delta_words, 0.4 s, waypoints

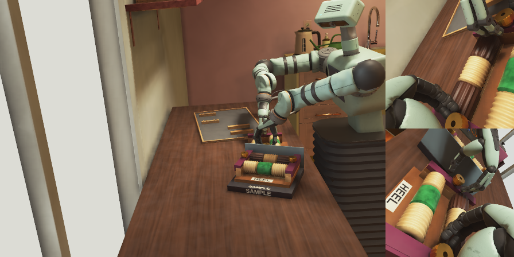R 253 555 1599, 0 100 1, -38 1 -93, 36, tips 13 15 105, 20 64 105, 5 63 105. L 233 556 1434, 2 100 0, 84 -2 -54, 37, tips 13 -14 105, 20 -64 106, 6 -64 106. Base. Camera 625, -3 31 95, 100 8 0

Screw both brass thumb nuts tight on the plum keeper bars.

R left 1 away 1 ccw 46 close 11t500506500i500495500m500495500 L left 1 up 1 away 1 ccw 46 tipleft 1 close 12t500495500i500508500m499507500 B500500500
